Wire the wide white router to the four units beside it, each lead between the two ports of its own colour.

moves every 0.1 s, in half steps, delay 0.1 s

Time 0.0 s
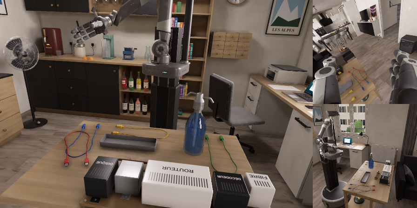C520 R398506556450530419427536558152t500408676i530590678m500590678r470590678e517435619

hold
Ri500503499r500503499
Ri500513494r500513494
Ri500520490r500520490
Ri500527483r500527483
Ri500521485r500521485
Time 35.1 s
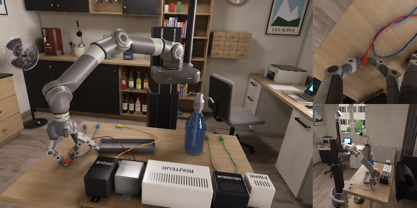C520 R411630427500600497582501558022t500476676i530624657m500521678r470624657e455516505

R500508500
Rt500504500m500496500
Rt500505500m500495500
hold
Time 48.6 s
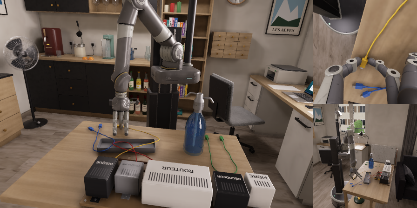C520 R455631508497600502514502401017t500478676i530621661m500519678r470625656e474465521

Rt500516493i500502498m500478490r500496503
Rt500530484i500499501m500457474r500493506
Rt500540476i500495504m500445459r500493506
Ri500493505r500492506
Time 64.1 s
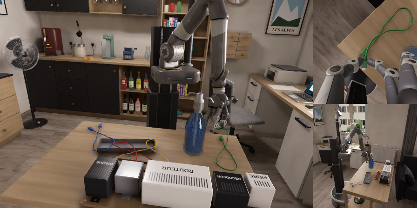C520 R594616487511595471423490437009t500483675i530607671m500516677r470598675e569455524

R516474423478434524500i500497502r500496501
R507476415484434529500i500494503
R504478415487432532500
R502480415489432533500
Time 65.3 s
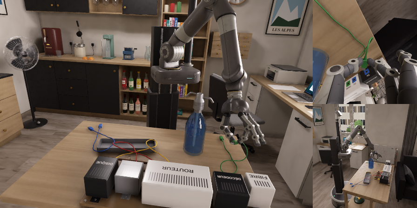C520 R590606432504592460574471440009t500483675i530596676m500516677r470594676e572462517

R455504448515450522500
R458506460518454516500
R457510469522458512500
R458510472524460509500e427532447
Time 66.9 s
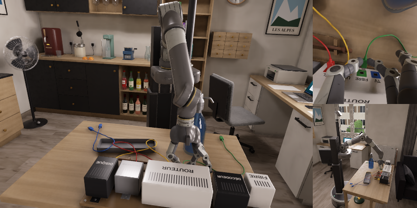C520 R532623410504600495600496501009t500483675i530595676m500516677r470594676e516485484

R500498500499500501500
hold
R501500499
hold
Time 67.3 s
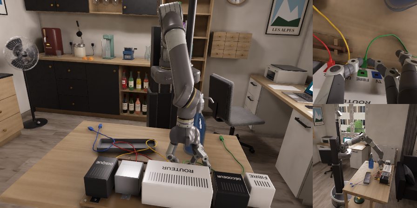C520 R532623410504600494600496501009t500483675i530595676m500516677r470594676e516485483

hold
R498500493
R498500485500500503500
R498500485
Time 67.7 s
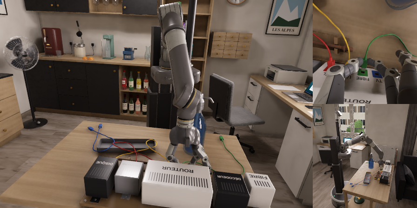C520 R532623408503600494600497501009t500483675i530595676m500516677r470594676e516486483

R499500489
R500500492
R500500492
hold
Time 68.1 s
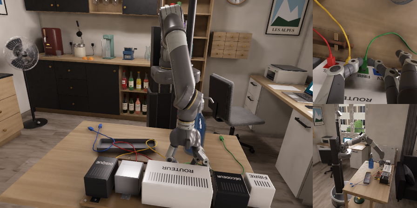C520 R532623406502600495600498501009t500483675i530595676m500516677r470594676e517488482

R500500494
hold
hold
hold
R498500493494500500500
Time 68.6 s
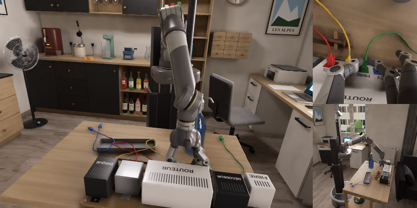C520 R532623405502600495600498501009t500483675i530595676m500516677r470594676e517488482

R498500487489500501500
R499500486487500502500
R499500483486500503500
R499500477490500502500
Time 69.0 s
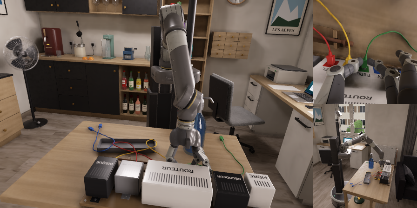C520 R532623405502599489600498501009t500483675i530595676m500516677r470594676e518487482

R499500472
R499500469
R497502470
R497502465
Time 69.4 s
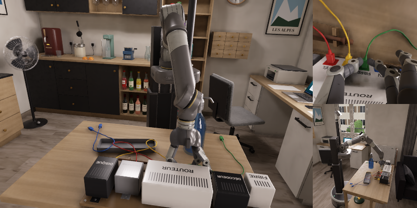C520 R532623403501599487600499501009t500483675i530595676m500516677r470594676e518487482

R497502462
R497502462
R497502462
hold
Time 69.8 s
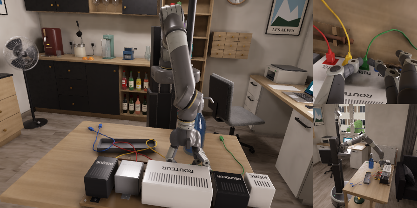C520 R532623403502599487600499502009t500484674i530595676m500516677r470594676e518488482

hold
R500502479
R503502494
R503502500
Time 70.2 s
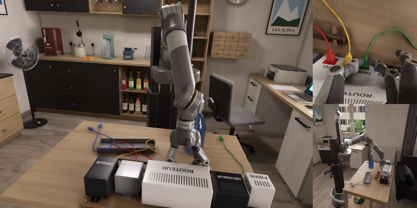C520 R532623403502599486600499502009t500483674i530595676m500516677r470593676e518487482

R503502503t500530484m500454472
R503502500t500511496m500482493
R503502497t500499500m500500501
Rt500498500m500502500
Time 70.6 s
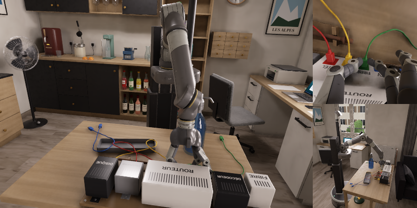C520 R532623403501599485600499501011t500482675i530595676m500516678r470593676e518486483

Rt500498500m500503500r500501500
R503500497t500497499m500503499
R504492498t500497500i500509496m500503500r500507497
R505478507m500502500r500509496
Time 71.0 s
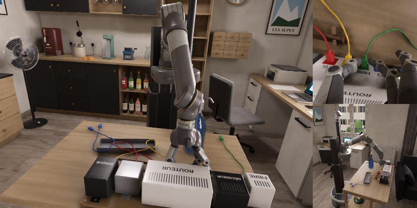C520 R532623403501599485600499502018t500479675i530595676m500520677r470592677e518486483

R497466519497502500500t500499500r500510495
R478460539494508500500i500506497r500511494
R459460560490514499500i500513492r500515491
R447464573483524498500t500499501i500516489r500514491
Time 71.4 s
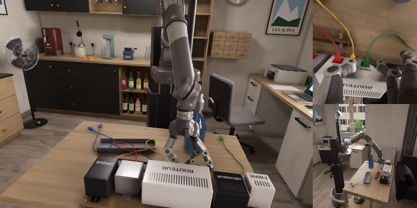C520 R529616409500598481600499498021t500477675i530606671m500521678r470605671e518478487

R439468582476536497500i500514490r500513491
R432470587473544494500t500499501i500509493r500510492
R425474591473548491500i500505496r500507494
R416480589480550490500i500502498
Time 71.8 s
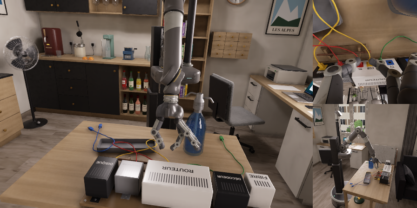C520 R515608427496593464595492470022t500476676i530623659m500521678r470621660e520461501

R411484586488552489500i500502498m500501500r500502498
R406490582497552489500
R406496580499552489500i500503497
R404500575499552489500r500501500
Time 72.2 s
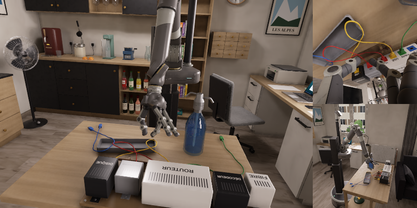C520 R495605446489590459575481437023t500476676i530622659m500522678r470624657e517453511

R403500574499552489500
R403500574498552490500
R400502574497552492500i500504496
R399508570498552493500
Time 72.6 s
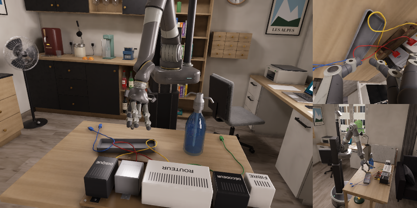C520 R473605462481591463542474413023t500476676i530622659m500522678r470625657e507450518

R397512566498554493500
R397516563502554489500
R394520560510554483500
R392522556519554476500
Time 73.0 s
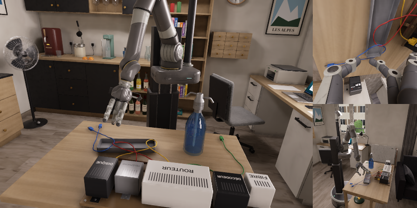C520 R450608477475593473501473404023t500476676i530622659m500522678r470625657e495452522

R396522552524552471500e439538490
R404522546525546469500e438548482
R413522542521536473500e436554485
R424524542515524481500e442550493
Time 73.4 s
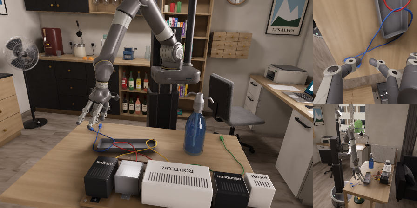C520 R428613489491600497462494408023t500476676i530622659m500522678r470625657e481460522

R438524536508512488500
R460524523
R478526512
R493520505
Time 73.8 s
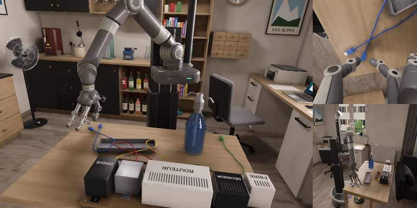C520 R416619496499600503454502411023t500476676i530622659m500522678r470625657e469469521

R499508501
hold
hold
R500502500
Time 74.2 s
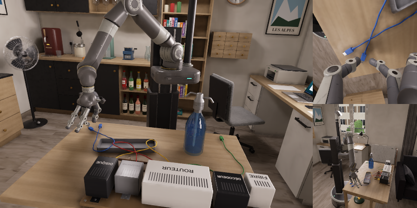C520 R416621496498600503454502411023t500476676i530622659m500522678r470625657e468471521

R500520500500502500500
R500536503
R500542503
R500536500
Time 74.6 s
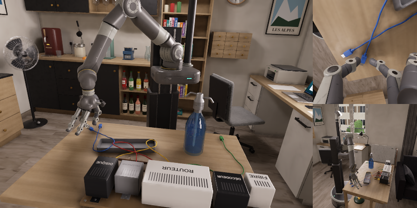C520 R416626496498600503453502412023t500476676i530622659m500522678r470625657e466474520

R500524500
R500516500
hold
Rt500504500i500503498m500497501
